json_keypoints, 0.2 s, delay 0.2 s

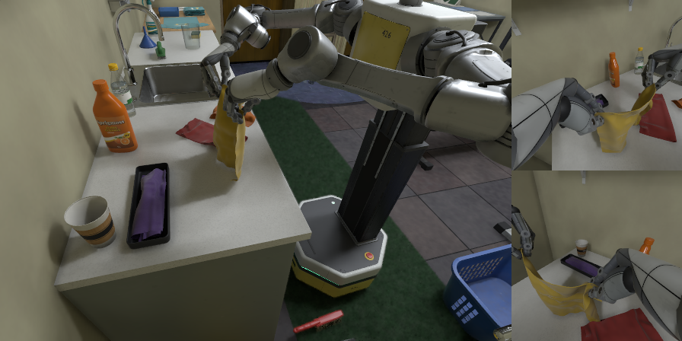R 620 -37 1146, -2 49 -87, 98 18 8, 0, tips 17 43 135, 27 52 135, 8 54 137, -11 52 131. L 597 152 1177, 0 -41 -91, -98 19 -9, 0, tips 18 -47 133, 26 -60 136, 6 -57 134, -11 -54 132. Base. Camera 738 733 1505, -23 -72 -66, -96 28 3
{"right": {"points": [622.2, -96.5, 1249.8, 610.4, -38.9, 1144.7, 630.0, -35.4, 1146.4], "thumb": [17.2, 43.0, 135.5], "index": [26.7, 52.3, 135.2], "middle": [8.1, 54.5, 136.6], "ring": [-11.2, 51.7, 131.4]}, "left": {"points": [596.9, 201.3, 1286.1, 587.5, 153.8, 1175.8, 607.1, 150.1, 1177.6], "thumb": [18.1, -47.2, 132.8], "index": [25.7, -59.5, 135.7], "middle": [6.0, -56.7, 134.1], "ring": [-11.3, -53.7, 131.7]}, "base": [0.0, 0.0, 0.000]}

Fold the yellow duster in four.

{"right": {"points": [623.8, -85.8, 1275.7, 603.0, -38.9, 1166.8, 621.7, -32.0, 1168.0], "thumb": [19.8, 67.1, 125.9], "index": [21.9, 40.4, 129.5], "middle": [6.3, 45.1, 131.8]}, "left": {"points": [581.6, 217.0, 1277.5, 572.4, 168.5, 1167.6, 592.0, 165.0, 1169.4], "thumb": [19.1, -63.2, 125.8], "index": [22.8, -47.8, 131.1], "middle": [6.5, -53.8, 132.8], "ring": [-11.3, -54.0, 131.7]}}
